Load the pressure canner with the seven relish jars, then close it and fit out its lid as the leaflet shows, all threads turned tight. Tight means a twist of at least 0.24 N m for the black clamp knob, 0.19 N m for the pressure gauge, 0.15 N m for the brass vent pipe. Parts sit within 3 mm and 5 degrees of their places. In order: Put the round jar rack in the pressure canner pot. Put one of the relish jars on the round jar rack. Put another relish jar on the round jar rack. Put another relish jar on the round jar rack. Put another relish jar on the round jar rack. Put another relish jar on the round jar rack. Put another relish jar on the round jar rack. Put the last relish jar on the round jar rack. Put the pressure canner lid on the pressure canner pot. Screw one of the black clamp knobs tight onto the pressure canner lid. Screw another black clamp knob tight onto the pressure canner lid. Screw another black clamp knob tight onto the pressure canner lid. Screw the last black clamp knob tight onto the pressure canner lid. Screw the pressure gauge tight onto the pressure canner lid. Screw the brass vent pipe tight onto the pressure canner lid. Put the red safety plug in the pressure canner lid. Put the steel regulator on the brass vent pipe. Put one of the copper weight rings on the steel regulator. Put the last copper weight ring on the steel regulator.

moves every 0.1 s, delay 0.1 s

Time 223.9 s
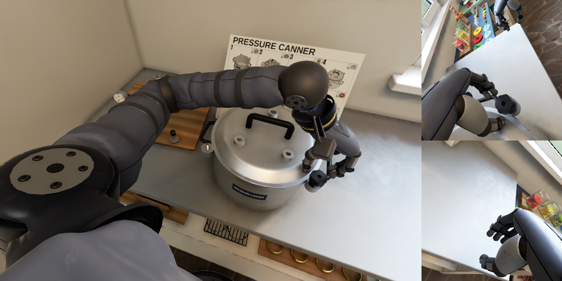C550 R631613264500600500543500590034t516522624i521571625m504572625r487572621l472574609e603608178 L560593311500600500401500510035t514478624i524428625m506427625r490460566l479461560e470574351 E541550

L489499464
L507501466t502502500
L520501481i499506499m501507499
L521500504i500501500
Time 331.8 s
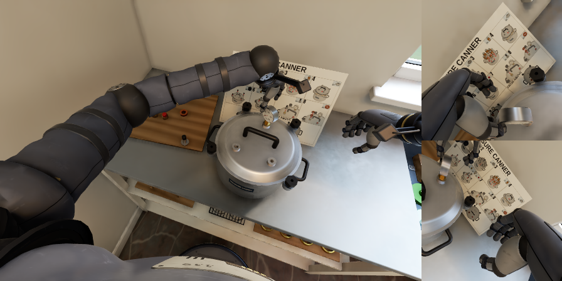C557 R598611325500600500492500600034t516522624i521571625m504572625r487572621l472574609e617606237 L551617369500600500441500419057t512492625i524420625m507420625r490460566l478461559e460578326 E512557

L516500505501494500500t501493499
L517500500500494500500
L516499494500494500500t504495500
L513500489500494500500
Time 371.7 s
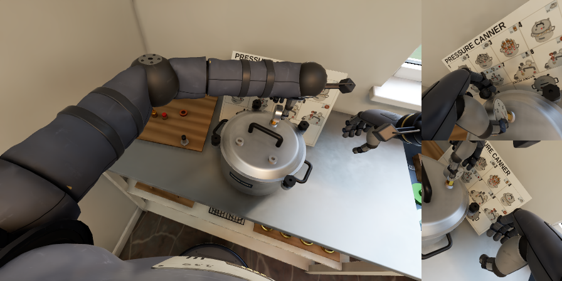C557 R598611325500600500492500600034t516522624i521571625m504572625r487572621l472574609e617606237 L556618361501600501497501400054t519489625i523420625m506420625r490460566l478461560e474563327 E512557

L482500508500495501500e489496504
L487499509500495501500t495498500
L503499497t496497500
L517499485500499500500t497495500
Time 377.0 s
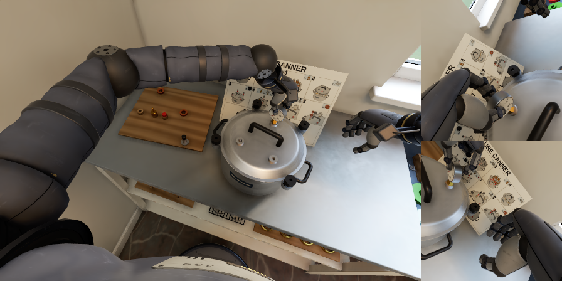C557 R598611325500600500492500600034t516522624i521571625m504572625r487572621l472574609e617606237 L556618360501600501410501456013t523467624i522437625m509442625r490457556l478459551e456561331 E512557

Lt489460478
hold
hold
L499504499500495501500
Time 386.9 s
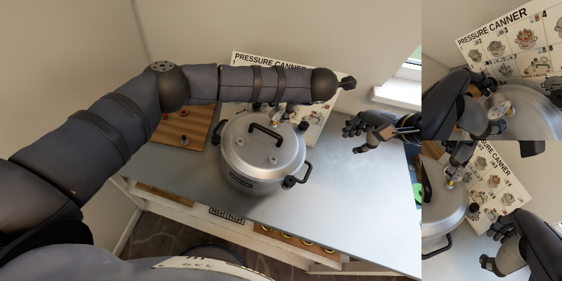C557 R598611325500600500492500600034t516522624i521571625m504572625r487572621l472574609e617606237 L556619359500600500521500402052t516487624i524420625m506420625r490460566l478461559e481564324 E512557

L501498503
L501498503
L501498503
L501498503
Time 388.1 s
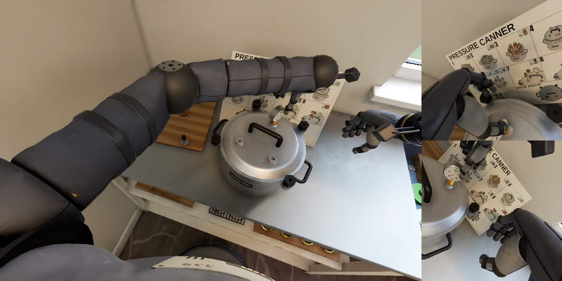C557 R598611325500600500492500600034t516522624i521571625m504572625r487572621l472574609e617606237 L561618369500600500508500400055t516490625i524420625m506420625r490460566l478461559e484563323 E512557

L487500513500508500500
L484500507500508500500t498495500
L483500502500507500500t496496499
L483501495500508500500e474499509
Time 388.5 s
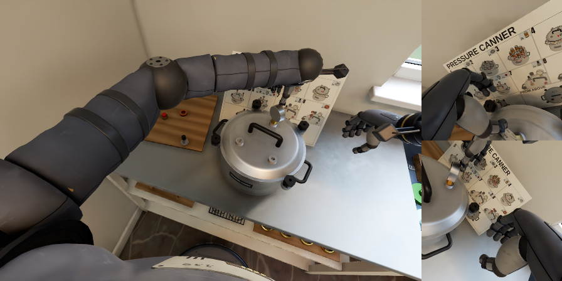C557 R598611325500600500492500600034t516522624i521571625m504572625r487572621l472574609e617606236 L556617373500600501497501400049t518484625i524420625m506420625r490460566l478461559e476563326 E512557

L485501489499508500500t495501499e476498508
L490501484499508500500t496504500
L496500482500508500500t497506500
L502500481500508500500t499507501
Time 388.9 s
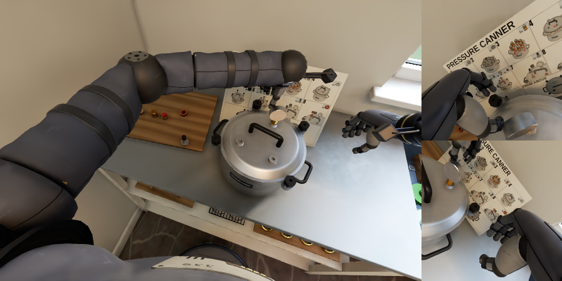C557 R598611325500600500492500600034t516522624i521571625m504572625r487572621l472574609e617606236 L552618370500600500487500401046t513481623i524420625m506420625r490460566l478461559e469562328 E512557

L506500482500508500500t501507501
L511500483500508500500t502507501
L515500487500507500500t504505500
L518500492500507500500t504503500
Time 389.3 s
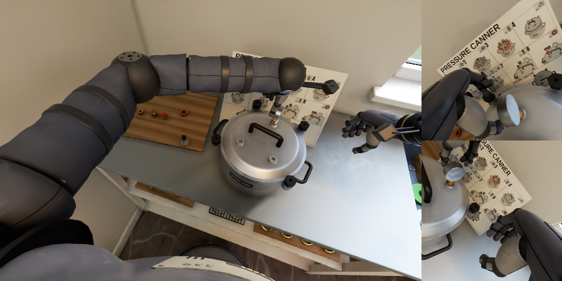C557 R598611325500600500492500600034t516522624i521571625m504572625r487572621l472574609e617606236 L554618363500600500475500403052t511487624i524420625m506420625r490460566l478461559e467563329 E512557

L520500496500507500500t505501500
L519499502500507500500
L518499507500507500500t505498500
L514499512500507500500
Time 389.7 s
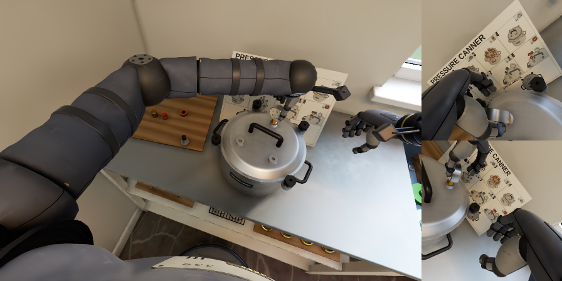C557 R598611325500600500492500600034t516522624i521571625m504572625r487572621l472574609e617606237 L562618361500600500465500406056t514491624i524420625m506420625r490460566l478461559e472564327 E512557

L510500515500508499500t503495500e507496499
L504500517500508499500
L498500517500507500500t500493500
L493499516500507500500
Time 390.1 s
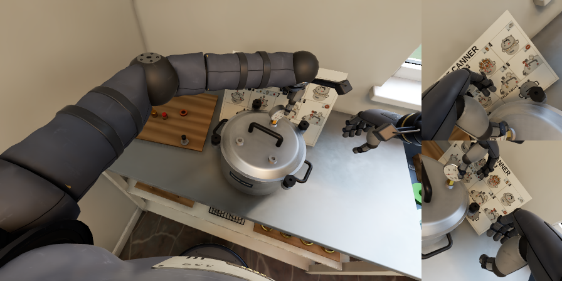C557 R598611325500600500492500600034t516522624i521571625m504572625r487572621l472574609e617606237 L566617367500600500453500412055t519491624i524420625m506420625r490460566l478461559e475562327 E512557

L489500513500507500500t497493500
L485500509501507500500t495496500
L483501503500508500500t494498500
L482501497500508500500t494502500
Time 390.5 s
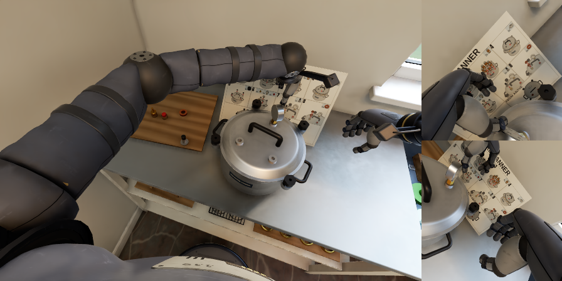C557 R598611325500600500492500600034t516522624i521571625m504572625r487572621l472574609e617606237 L562617372500600501444500417046t519481624i524420625m506420625r490460566l478461559e469562328 E512557

L483501492500508500500t495504500
L487501486500508500500t496506501
L492501482500508500500t498507501
L498500480499507500500t500507501
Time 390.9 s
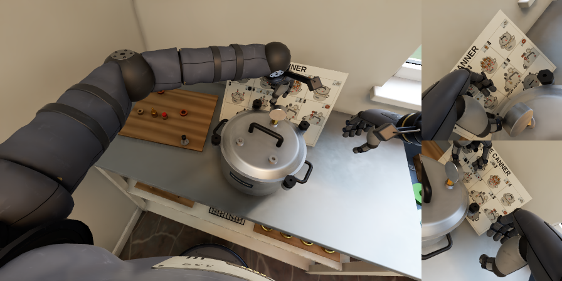C557 R598611325500600500492500600034t516522624i521571625m504572625r487572621l472574609e617606237 L556617368500600501435500424047t512482624i524420625m506420625r490460566l478461559e461563330 E512557

L503500480499507500500t502506500
L508500482500507500500t503505500e501498500
L512500485500508500500t504504500e506498499
L516499488500508500500t505502500e512497499
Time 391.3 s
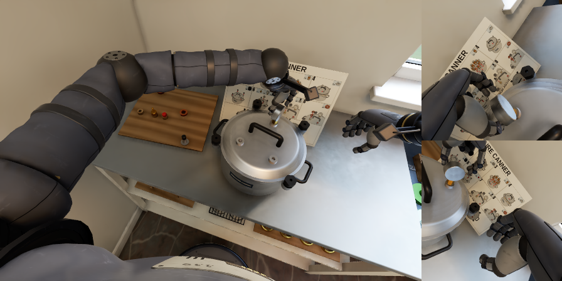C557 R598611325500600500492500600034t516522624i521571625m504572625r487572621l472574609e617606236 L558617360500600500427500432053t511489625i524420625m506420625r490460566l478461559e461563330 E512557

L518499492500507500500t505500500e515499498
L519499498500507500500t505498500
L518499504500507499500
L515500509500507499500t503495499
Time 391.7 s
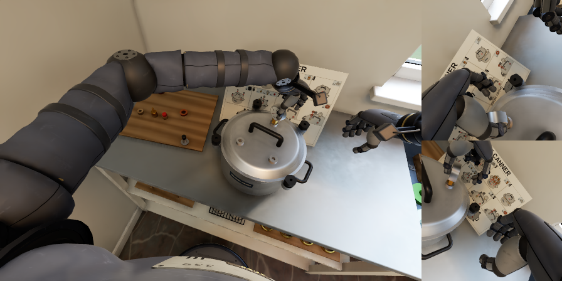C557 R598611325500600500492500600034t516522624i521571625m504572625r487572621l472574609e617606237 L565617358500600500420500440057t515492625i524420625m506420625r490460566l478461559e467563329 E512557

L511500512500508500500t502494499
L506500515500508500500t501493499
L502500516500507500500t499493500
L496500516500507500500t497494500
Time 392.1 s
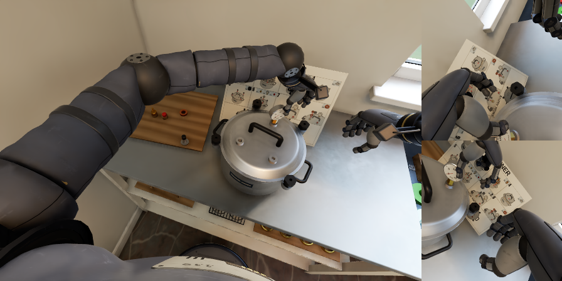C557 R598611325500600500492500600034t516522624i521571625m504572625r487572621l472574609e617606237 L569617362500600500414500449054t519489624i524420625m506420625r490460566l478461559e471563328 E512557

L490500514500508500500t495496500
L485500511501508500500t494499500
L481501507501507500500t493502500
L480501500500507500500t494505501
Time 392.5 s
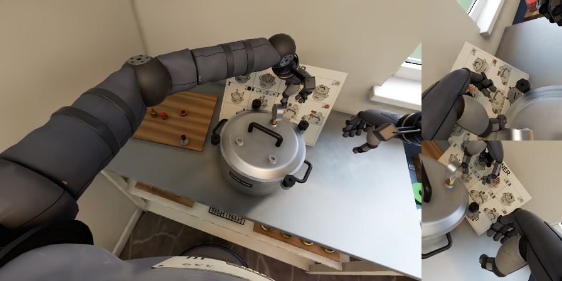C557 R598611325500600500492500600034t516522624i521571625m504572625r487572621l472574609e617606237 L567617367500600500409500458045t518480624i524420625m506420625r490460566l478461559e470564328 E512557

L481501494499508500500t496507501
L484501488500508500500t498508501
L488500484500508500500t501507500
L494500481500507500500t502506500e488499502
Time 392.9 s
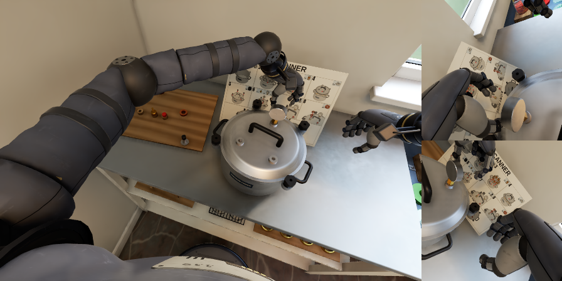C557 R598611325500600500492500600034t516522624i521571625m504572625r487572621l472574609e617606237 L559617365500600501405500470050t511485624i524420625m506420625r490460566l478461559e461566329 E512557

L499499480499507500500t504504500
L504499481500507500500t505503500
L509500482500508500500t505501500
L514500485500508500500t505500500
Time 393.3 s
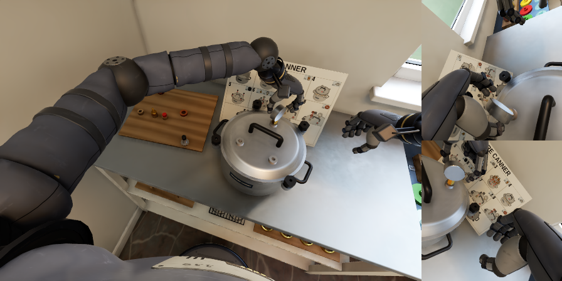C557 R598611325500600500492500600034t516522624i521571625m504572625r487572621l472574609e617606236 L559617358500600500402500479055t512490624i524420625m506420625r490460566l478461559e460566329 E512557

L513499491500507500500t505498500
L495499505500504500500t504496500
L478499516t503495500
L478499515t500496500
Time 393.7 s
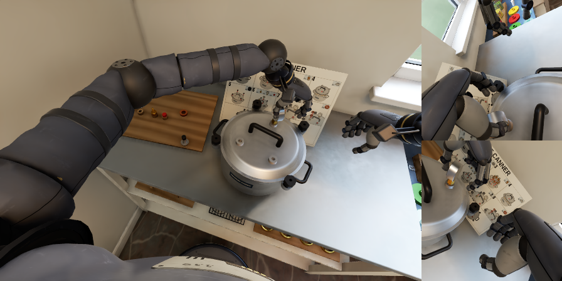C557 R598611325500600500492500600034t516522624i521571625m504572625r487572621l472574609e617606237 L562617355500600501401500489055t517490624i524420625m506420625r490460566l478461559e462567329 E512557

Lt498498500
L498500501
hold
Lt499496500i500504500m500504500
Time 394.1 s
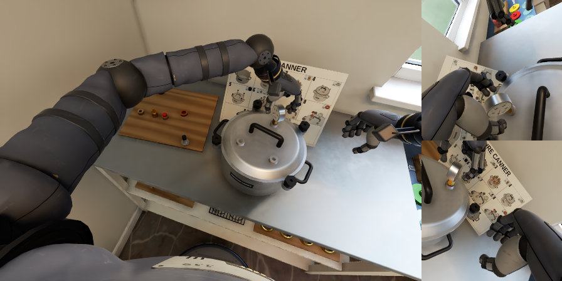C557 R598611325500600500492500600034t516522624i521571625m504572625r487572621l472574609e617606236 L556617359500600500401500489052t516487624i524420625m506420625r490460566l478461559e458567329 E512557

L500501500500498500500t499495500i500505500m500505500
L499503500500496500500i500505500m500505500
L499504500500496500500t500496500i500505500m500505500
L499503499500496500500t500496500i500505500m500505500
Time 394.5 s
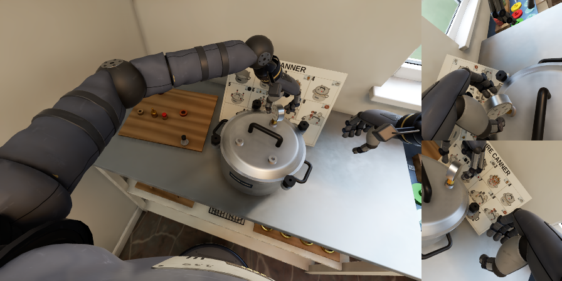C557 R598611325500600500492500600034t516522624i521571625m504572625r487572621l472574609e617606237 L556618359500600501401500486043t515483624i524424625m506425625r490460566l478461559e458567329 E512557

L500502500i500505500m500505500
Lt500496500i500505500m500505500
Lt500496500i500505500m500505500
Lt500496500i500505500m500505500
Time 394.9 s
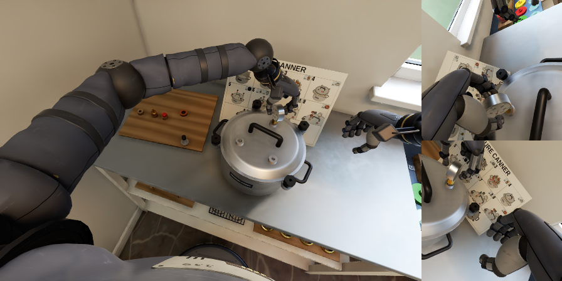C557 R598611325500600500492500600034t516522624i521571625m504572625r487572621l472574609e617606237 L556619359500600500402500483031t515478624i524431625m506432625r490460566l478461559e457568329 E512557

Lt500496500i500505500m500505500
L500499500500499500500t500496500i500505500m500505500
L500499499500497500500t500496500i500505500m500505500
L500500499500495500500t500496500i499500500m500500499e499495502
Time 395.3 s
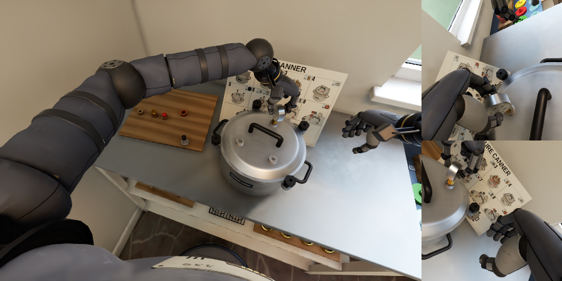C557 R598611325500600500492500600034t516522624i521571625m504572625r487572621l472574609e617606236 L556618359500600500402500482022t515474624i524436626m506436626r490460566l478461559e458568329 E512557

L499500500500491500500t500496500i500499500
L498500500500487500500t500496500
L499499500500482500500t500497499i500503499m500503499
L500500500500478500500t501492498i499507498m500508498r500500498l501500498
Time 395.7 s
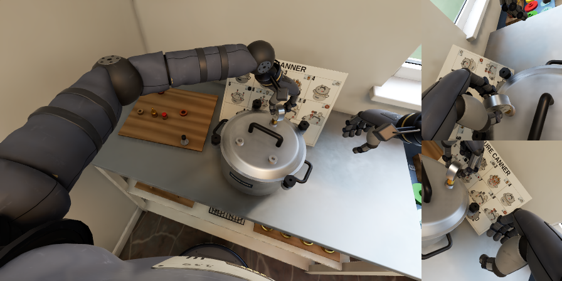C557 R598611325500600500492500600034t516522624i521571625m504572625r487572621l472574609e617606237 L556618359500600500406500467019t515469624i524436626m506435625r490460566l478461559e456565330 E512557

L500500500500475500500t502486495i499509497m500512496r500500497
L499500500500472500500t502485495i499508498l501500497
L499500499500470500500r500500497
L499499499500469500500r500500497l501500498
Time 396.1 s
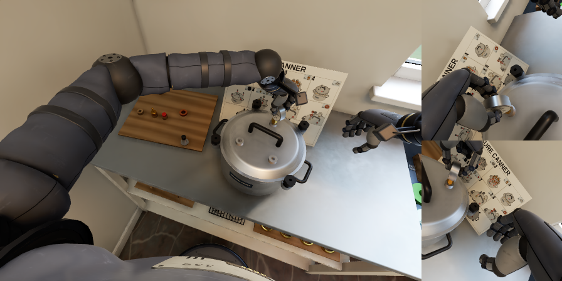C557 R598611325500600500492500600034t516522624i521571625m504572625r487572621l472574609e617606237 L556618359500600500425500434015t515468624i524439625m507437625r490460563l479461557e458565330 E512557

L499500499500469500500r500500497l500500498e517498498
L500500499500469500500m499510496r500500497l500500498
L500499499500472500500
L500499500500477500500r500499497l500499498
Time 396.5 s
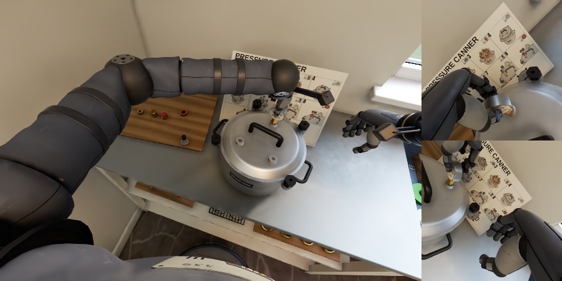C557 R598611325500600500492500600034t516522624i521571625m504572625r487572621l472574609e617606237 L556618359500600501461500408015t516469624i524439625m506437625r490460559l479461554e466565329 E512557

L500499500500487500500
hold
L500498500t500485495r499499499l500499499
L500497500500500500500
